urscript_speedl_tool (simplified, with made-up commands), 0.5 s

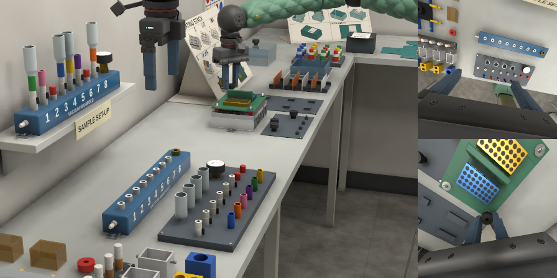R 71 585 2150, 0 100 0, -85 0 -53, 24. L -91 349 1340, 0 100 0, 31 0 95, 110. Base. Camera 678, 0 34 94, 100 0 0

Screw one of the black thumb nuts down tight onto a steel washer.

right: speedl(in_tool([0.001, -0.002, 0.000, 0.00, 0.00, 2.01]), a=5)
right: rq_move(219)
left: speedl(in_tool([0.000, 0.000, 0.000, 0.00, 0.00, 0.00]), a=5)
left: rq_move(0)
set_base([0.000, 0.000, 0.000])
